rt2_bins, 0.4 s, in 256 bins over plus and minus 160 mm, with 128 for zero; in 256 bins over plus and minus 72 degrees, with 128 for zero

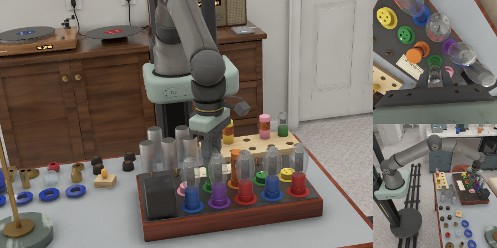R 720 -3 125, 0 0 -100, 76 -65 0, 30. Base. Camera 1767 -186 675, -91 11 -39, 15 99 -7

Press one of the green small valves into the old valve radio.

0 128 127 108 128 128 128 253 128 128 128
